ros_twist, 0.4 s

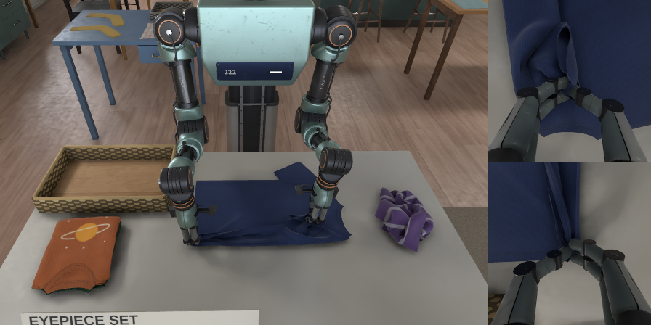R 459 -179 28, 0 10 -99, 100 0 0, 0, tips 0 -6 142, 12 7 145, -12 8 145. L 388 177 29, 0 -14 -99, -100 0 0, 0, tips 0 5 142, 12 -5 144, -12 -6 144. Base. Camera 1090 -41 872, -75 1 -66, 1 100 0

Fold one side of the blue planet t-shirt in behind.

right_twist: {linear: {x: -0.006, y: -0.002, z: 0.001}, angular: {x: 0.00, y: 0.00, z: 0.00}}
right_gripper: {position: 0.000}
right_thumb: {thumb_x: 0.000, thumb_y: 0.000, thumb_z: 0.000}
right_index: {index_x: 0.000, index_y: 0.000, index_z: 0.000}
right_middle: {middle_x: 0.000, middle_y: 0.000, middle_z: 0.000}
left_twist: {linear: {x: -0.037, y: 0.001, z: 0.001}, angular: {x: -0.02, y: 0.00, z: 0.00}}
left_gripper: {position: 0.000}
left_thumb: {thumb_x: 0.000, thumb_y: 0.000, thumb_z: 0.000}
left_index: {index_x: 0.000, index_y: 0.000, index_z: 0.000}
left_middle: {middle_x: 0.000, middle_y: 0.000, middle_z: 0.000}
cmd_vel: {linear: {x: 0.000, y: 0.000}, angular: {z: 0.000}}
